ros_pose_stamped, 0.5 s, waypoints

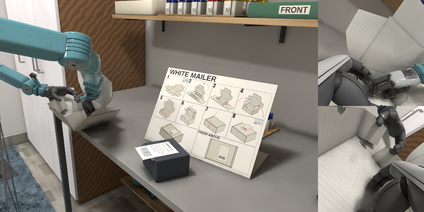R 507 -28 818, 20 1 -98, 4 100 2, 51, tips 15 17 124, 20 81 125, 4 84 125. L 444 87 886, 0 -97 -23, -100 0 1, 58, tips 18 -11 124, 21 -82 125, 6 -85 125. Base. Camera 27 -1091 1269, 60 73 -33, 77 -63 2
right_pose: {position: {x: 0.5067, y: -0.0284, z: 0.8181}, orientation: {x: 0.023, y: 0.995, z: 0.008, w: 0.099}}
right_gripper: {position: 0.0506}
right_thumb: {thumb_x: 0.0148, thumb_y: 0.0167, thumb_z: 0.1239}
right_index: {index_x: 0.0204, index_y: 0.0811, index_z: 0.1253}
right_middle: {middle_x: 0.0043, middle_y: 0.0837, middle_z: 0.1252}
left_pose: {position: {x: 0.4436, y: 0.0869, z: 0.8862}, orientation: {x: 0.557, y: -0.551, z: 0.437, w: 0.442}}
left_gripper: {position: 0.0577}
left_thumb: {thumb_x: 0.0178, thumb_y: -0.0111, thumb_z: 0.1243}
left_index: {index_x: 0.0212, index_y: -0.0822, index_z: 0.1252}
left_middle: {middle_x: 0.0057, middle_y: -0.0854, middle_z: 0.1253}
base: {forward: 0.0000, left: 0.0000, turn_left: 0.000}

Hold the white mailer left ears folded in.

right_pose: {position: {x: 0.5063, y: -0.0326, z: 0.8077}, orientation: {x: 0.022, y: 0.995, z: 0.005, w: 0.094}}
right_gripper: {position: 0.0582}
right_thumb: {thumb_x: 0.0153, thumb_y: 0.0102, thumb_z: 0.1245}
right_index: {index_x: 0.0209, index_y: 0.0827, index_z: 0.1256}
right_middle: {middle_x: 0.0043, middle_y: 0.0831, middle_z: 0.1258}
left_pose: {position: {x: 0.4474, y: 0.0848, z: 0.8786}, orientation: {x: 0.560, y: -0.548, z: 0.433, w: 0.446}}
left_gripper: {position: 0.0198}
left_thumb: {thumb_x: 0.0150, thumb_y: -0.0306, thumb_z: 0.1245}
left_index: {index_x: 0.0212, index_y: -0.0656, index_z: 0.1254}
left_middle: {middle_x: 0.0044, middle_y: -0.0632, middle_z: 0.1253}
base: {forward: 0.0002, left: -0.0001, turn_left: 0.000}
